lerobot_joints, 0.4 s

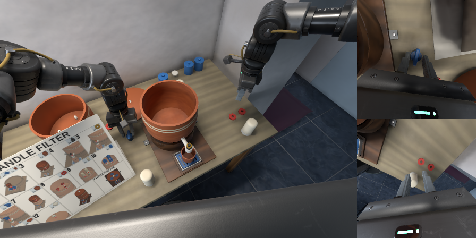R joints 97 38 -113 95 -72 4 -99, 540 -311 192, 0 0 -100, 91 -41 0, 30. L joints 84 11 -128 75 -56 18 -19, 503 165 43, -25 -2 -97, -9 100 0, 32. Torso joints 736. Base. Head -7 57. Camera 119 -9 718, 54 -7 -84, -13 -99 0
{"right_j1.pos": 97.3, "right_j2.pos": 38.2, "right_j3.pos": -112.6, "right_j4.pos": 95.5, "right_j5.pos": -71.6, "right_j6.pos": 4.0, "right_j7.pos": -98.8, "right_grip.pos": 28, "left_j1.pos": 84.4, "left_j2.pos": 11.4, "left_j3.pos": -127.8, "left_j4.pos": 74.7, "left_j5.pos": -55.7, "left_j6.pos": 17.9, "left_j7.pos": -18.8, "left_grip.pos": 29, "t1.pos": 735.6, "forward.pos": 0.0, "left.pos": 0.0, "turn_left.pos": 0.0, "pan.pos": -7.5, "tilt.pos": 57.3}

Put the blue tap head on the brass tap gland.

{"right_j1.pos": 97.3, "right_j2.pos": 38.2, "right_j3.pos": -112.6, "right_j4.pos": 95.5, "right_j5.pos": -71.6, "right_j6.pos": 4.0, "right_j7.pos": -98.8, "right_grip.pos": 28, "left_j1.pos": 84.4, "left_j2.pos": 11.3, "left_j3.pos": -127.8, "left_j4.pos": 74.4, "left_j5.pos": -55.7, "left_j6.pos": 18.0, "left_j7.pos": -18.9, "left_grip.pos": 6, "t1.pos": 735.6, "forward.pos": 0.1, "left.pos": 0.0, "turn_left.pos": 0.0, "pan.pos": -7.5, "tilt.pos": 57.3}
